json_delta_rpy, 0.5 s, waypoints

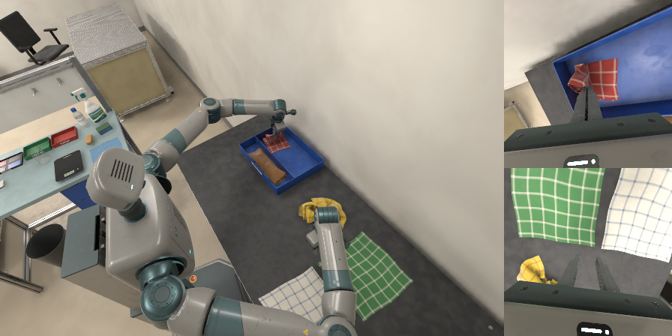R 593 -163 111, 0 0 -100, -98 -18 0, 38. L 708 558 88, 0 33 -94, -1 -94 -33, 2. Base. Camera 320 -497 1150, 12 63 -77, 93 -35 -13

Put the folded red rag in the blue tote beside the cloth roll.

{"right": {"position": {"x": 0.0, "y": -0.9, "z": 0.0}, "rotation": {"roll": 0.2, "pitch": 0.2, "yaw": 0.0}}, "left": {"position": {"x": -0.5, "y": -24.2, "z": -27.0}, "rotation": {"roll": 9.6, "pitch": -0.3, "yaw": 0.0}, "grip": 0.00}, "base": {"forward": 0.4, "left": -0.7, "turn_left": 0.0}}
